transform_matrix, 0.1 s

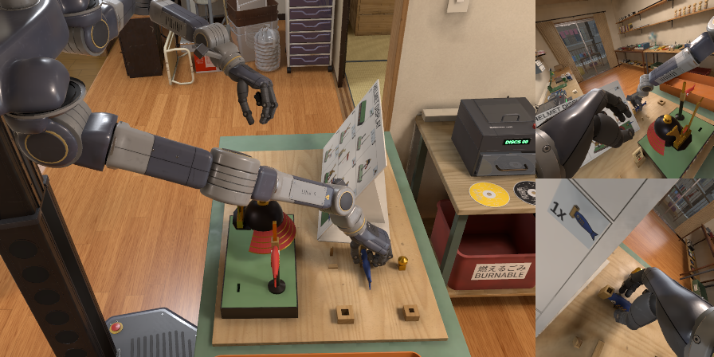R 682 -185 37, -10 1 -100, 98 -18 -10, 32, tips 15 23 124, 24 70 125, 7 70 125, -10 40 66, -22 39 60. L 464 65 330, -3 -49 -87, -83 49 -25, 19, tips 15 -30 125, 24 -63 125, 6 -63 126, -10 -40 66, -21 -39 60. Base. Camera 310 -951 975, 13 77 -63, 98 -19 -3
right matrix: 0.181 0.979 -0.098 0.682 0.984 -0.180 0.013 -0.185 -0.005 -0.099 -0.995 0.037; gripper: 0.032; thumb: 0.015 0.023 0.124; index: 0.024 0.070 0.125; middle: 0.007 0.070 0.125; ring: -0.010 0.040 0.066; little: -0.022 0.039 0.060
left matrix: -0.550 -0.835 -0.026 0.464 -0.720 0.490 -0.492 0.065 0.424 -0.252 -0.870 0.330; gripper: 0.019; thumb: 0.015 -0.030 0.125; index: 0.024 -0.063 0.125; middle: 0.006 -0.063 0.126; ring: -0.010 -0.040 0.066; little: -0.021 -0.039 0.060
base: 0.000 0.000 0.000

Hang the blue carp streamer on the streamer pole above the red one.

right matrix: 0.181 0.979 -0.098 0.681 0.983 -0.181 0.013 -0.185 -0.005 -0.099 -0.995 0.038; little: -0.021 0.039 0.060
left matrix: -0.550 -0.835 -0.027 0.464 -0.720 0.490 -0.492 0.065 0.424 -0.251 -0.870 0.330; thumb: 0.015 -0.029 0.125; index: 0.024 -0.064 0.126
